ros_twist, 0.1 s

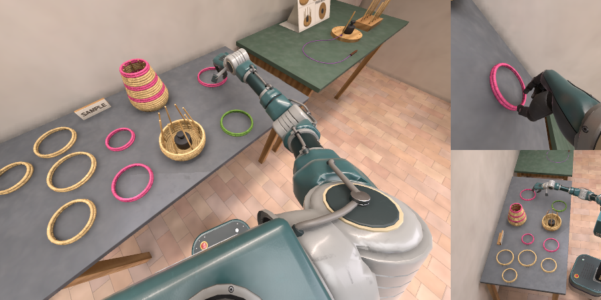R 798 -282 68, 40 -21 -89, 89 31 33, 16, tips 15 25 124, 15 69 125, 7 43 74, -10 40 66, -21 39 59. Base. Camera 117 -29 535, 47 -19 -86, -38 -93 0

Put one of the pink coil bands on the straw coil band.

twist: {linear: {x: 0.000, y: 0.000, z: 0.000}, angular: {x: 0.00, y: 0.00, z: 0.00}}
gripper: {position: 0.016}
thumb: {thumb_x: 0.000, thumb_y: 0.000, thumb_z: 0.000}
index: {index_x: 0.000, index_y: 0.000, index_z: 0.000}
middle: {middle_x: 0.000, middle_y: 0.000, middle_z: 0.000}
ring: {ring_x: 0.000, ring_y: 0.000, ring_z: 0.000}
little: {little_x: 0.000, little_y: 0.000, little_z: 0.000}
cmd_vel: {linear: {x: 0.000, y: 0.000}, angular: {z: 0.00}}
